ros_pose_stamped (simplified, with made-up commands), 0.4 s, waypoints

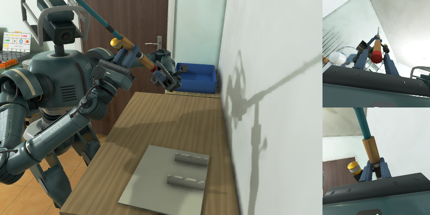R 474 -89 528, 10 74 67, 99 -3 -11, 21. L 469 38 436, 5 -84 55, -82 28 50, 43. Base. Camera 932 -688 699, -45 78 -44, 86 51 3
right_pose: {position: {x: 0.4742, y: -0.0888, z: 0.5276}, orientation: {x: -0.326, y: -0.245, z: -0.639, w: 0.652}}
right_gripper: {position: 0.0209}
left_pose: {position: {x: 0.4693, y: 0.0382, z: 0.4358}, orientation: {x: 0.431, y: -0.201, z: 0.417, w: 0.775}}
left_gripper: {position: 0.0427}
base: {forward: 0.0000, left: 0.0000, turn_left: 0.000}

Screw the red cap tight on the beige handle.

right_pose: {position: {x: 0.4739, y: -0.0887, z: 0.5290}, orientation: {x: -0.326, y: -0.244, z: -0.639, w: 0.653}}
right_gripper: {position: 0.0000}
left_pose: {position: {x: 0.4692, y: 0.0381, z: 0.4356}, orientation: {x: 0.472, y: -0.066, z: 0.173, w: 0.862}}
base: {forward: -0.0002, left: -0.0001, turn_left: 0.000}
